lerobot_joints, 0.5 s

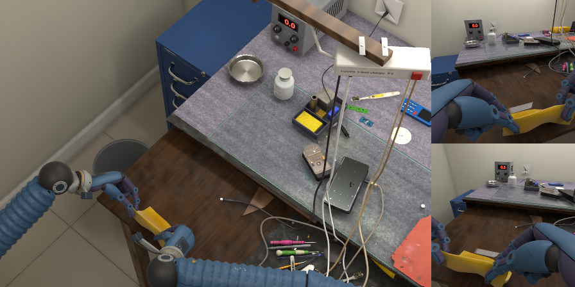R joints 90 1 -96 123 27 -89 146, 448 335 68, 7 64 -77, 99 -14 -2, 0, tips 16 25 145, 15 43 143, 6 37 68, -9 36 57. L joints -19 48 42 134 85 -70 32, 448 452 67, 3 -64 -77, -100 -7 2, 0, tips 17 -33 145, 16 -51 141, 7 -37 67, -9 -35 58. Torso joints 222. Camera -44 -324 1731, 40 37 -84, 65 -76 -2
{"right_j1.pos": 90.5, "right_j2.pos": 1.5, "right_j3.pos": -96.4, "right_j4.pos": 123.4, "right_j5.pos": 27.4, "right_j6.pos": -89.2, "right_j7.pos": 145.5, "right_grip.pos": 0, "right_thumb_x.pos": 16.2, "right_thumb_y.pos": 25.2, "right_thumb_z.pos": 144.8, "right_index_x.pos": 15.5, "right_index_y.pos": 43.5, "right_index_z.pos": 142.9, "right_middle_x.pos": 6.3, "right_middle_y.pos": 37.4, "right_middle_z.pos": 68.1, "right_ring_x.pos": -8.8, "right_ring_y.pos": 36.1, "right_ring_z.pos": 57.3, "left_j1.pos": -19.4, "left_j2.pos": 48.1, "left_j3.pos": 41.5, "left_j4.pos": 133.9, "left_j5.pos": 85.1, "left_j6.pos": -69.6, "left_j7.pos": 31.9, "left_grip.pos": 0, "left_thumb_x.pos": 17.2, "left_thumb_y.pos": -33.2, "left_thumb_z.pos": 144.8, "left_index_x.pos": 15.8, "left_index_y.pos": -51.2, "left_index_z.pos": 141.3, "left_middle_x.pos": 6.5, "left_middle_y.pos": -37.1, "left_middle_z.pos": 66.6, "left_ring_x.pos": -8.9, "left_ring_y.pos": -35.3, "left_ring_z.pos": 57.6, "t1.pos": 222.2}

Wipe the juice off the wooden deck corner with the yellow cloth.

{"right_j1.pos": 91.5, "right_j2.pos": 1.9, "right_j3.pos": -95.1, "right_j4.pos": 123.0, "right_j5.pos": 29.0, "right_j6.pos": -88.6, "right_j7.pos": 144.5, "right_grip.pos": 0, "right_thumb_x.pos": 15.7, "right_thumb_y.pos": 45.5, "right_thumb_z.pos": 143.6, "right_index_x.pos": 19.0, "right_index_y.pos": 23.6, "right_index_z.pos": 132.0, "right_middle_x.pos": 6.5, "right_middle_y.pos": 36.8, "right_middle_z.pos": 65.9, "right_ring_x.pos": -8.8, "right_ring_y.pos": 36.1, "right_ring_z.pos": 57.2, "left_j1.pos": -17.9, "left_j2.pos": 50.0, "left_j3.pos": 41.1, "left_j4.pos": 133.5, "left_j5.pos": 85.5, "left_j6.pos": -69.6, "left_j7.pos": 33.6, "left_grip.pos": 0, "left_thumb_x.pos": 16.3, "left_thumb_y.pos": -50.7, "left_thumb_z.pos": 142.6, "left_index_x.pos": 17.4, "left_index_y.pos": -35.8, "left_index_z.pos": 133.9, "left_middle_x.pos": 6.9, "left_middle_y.pos": -36.8, "left_middle_z.pos": 66.1, "left_ring_x.pos": -8.9, "left_ring_y.pos": -34.8, "left_ring_z.pos": 58.2, "t1.pos": 220.7}
